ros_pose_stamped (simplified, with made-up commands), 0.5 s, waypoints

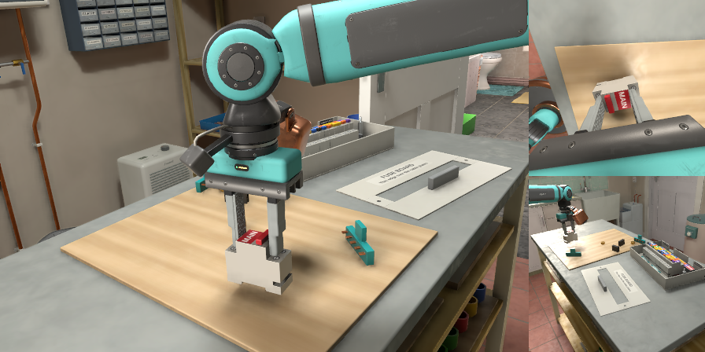R 618 455 89, 0 0 -100, 97 26 0, 42. Base. Camera 235 829 377, 65 -67 -35, -73 -68 -6
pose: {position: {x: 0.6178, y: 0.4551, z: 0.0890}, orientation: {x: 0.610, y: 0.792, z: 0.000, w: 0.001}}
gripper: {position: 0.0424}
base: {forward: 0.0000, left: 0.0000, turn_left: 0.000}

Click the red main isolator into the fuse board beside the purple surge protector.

pose: {position: {x: 0.6504, y: 0.3761, z: 0.1590}, orientation: {x: 0.614, y: 0.790, z: 0.002, w: 0.001}}
gripper: {position: 0.0327}
